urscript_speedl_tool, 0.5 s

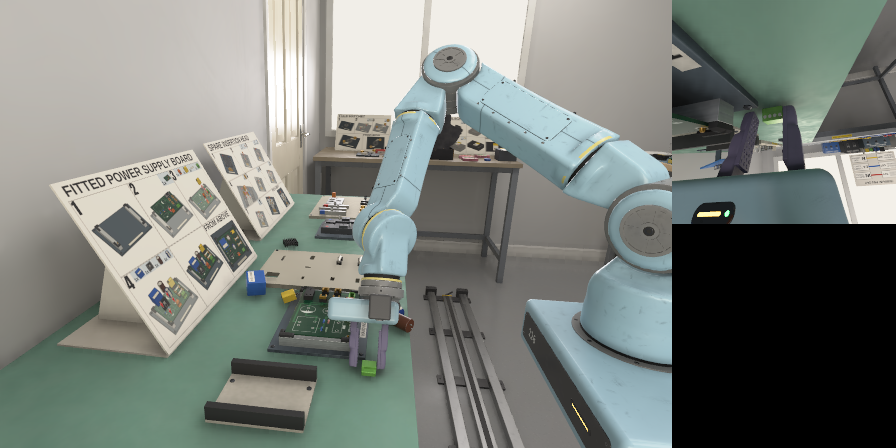R 68 373 528, -6 87 -49, 99 0 -13, 29. Camera 383, 1 29 96, 100 -2 0

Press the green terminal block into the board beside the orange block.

speedl(in_tool([0.000, 0.000, 0.001, 0.00, 0.00, 0.00]), a=5)
rq_move(255)
